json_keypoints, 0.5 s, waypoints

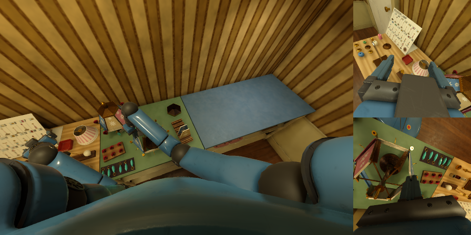R 410 228 267, -14 15 -98, -69 69 21, 3. L 349 648 387, 47 76 -46, 85 -52 1, 94. Base. Camera 100 -4 934, 54 -3 -84, -6 -100 0
{"right": {"points": [427.3, 210.0, 384.6, 418.0, 219.8, 264.9, 402.2, 235.5, 269.5]}, "left": {"points": [292.8, 557.2, 441.2, 397.6, 618.3, 387.1, 300.4, 677.8, 385.9]}, "base": [0.0, 0.0, 0.000]}

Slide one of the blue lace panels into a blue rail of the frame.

{"right": {"points": [428.9, 210.0, 376.3, 418.6, 220.9, 256.8, 404.7, 234.7, 261.0]}, "left": {"points": [292.2, 557.9, 442.1, 397.3, 618.3, 387.8, 300.3, 678.3, 386.6]}, "base": [-0.4, -0.2, 0.000]}
